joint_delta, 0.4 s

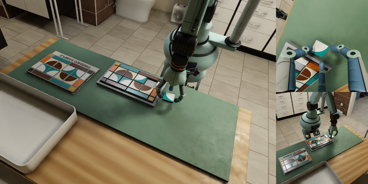R joints -2 21 116 -1 35 -5, 418 18 897, 0 0 -100, 99 13 0, 59, tips 0 -38 147, 32 19 147, -33 19 147. Torso joints 260. Base. Camera 1034 91 1516, -65 -23 -72, -42 90 9

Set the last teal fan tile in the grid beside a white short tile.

R499513502501484502499t500500500i500500500m500500500 B500500500
